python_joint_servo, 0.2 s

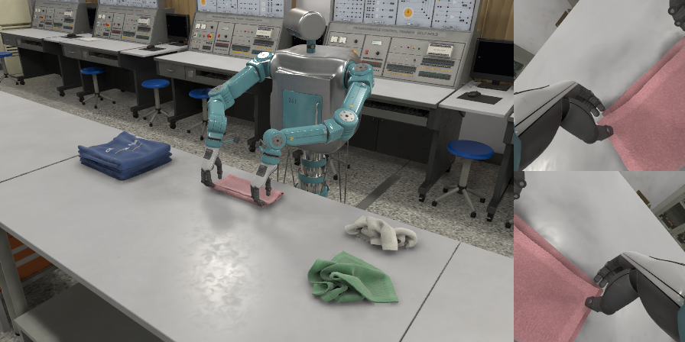R joints 77 12 -75 56 54 -73 45, 618 -99 839, -31 1 -95, 95 -1 -31, 33, tips 15 22 124, 21 71 125, 4 70 125. L joints 74 16 -67 58 51 -74 35, 623 136 839, -31 2 -95, -95 5 31, 32, tips 15 -23 124, 21 -70 125, 4 -70 125. Torso joints 286. Base. Camera 1773 937 1598, -73 -53 -42, -58 81 0
right.servo_j([1.343, 0.216, -1.303, 0.980, 0.941, -1.273, 0.777])
right.gripper.move(0.033)
right.move_thumb(0.015, 0.022, 0.124)
right.move_index(0.021, 0.071, 0.125)
right.move_middle(0.004, 0.070, 0.125)
left.servo_j([1.288, 0.283, -1.177, 1.005, 0.895, -1.290, 0.612])
left.gripper.move(0.032)
left.move_thumb(0.015, -0.023, 0.124)
left.move_index(0.021, -0.070, 0.125)
left.move_middle(0.004, -0.070, 0.125)
torso.move(0.286)
base.move(0.000, 0.000, 0.000)

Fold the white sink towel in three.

right.servo_j([1.351, 0.199, -1.304, 0.945, 0.937, -1.263, 0.764])
right.gripper.move(0.031)
right.move_thumb(0.015, 0.023, 0.124)
right.move_index(0.021, 0.070, 0.126)
left.servo_j([1.292, 0.275, -1.173, 0.984, 0.896, -1.278, 0.600])
left.gripper.move(0.031)
left.move_middle(0.004, -0.071, 0.125)
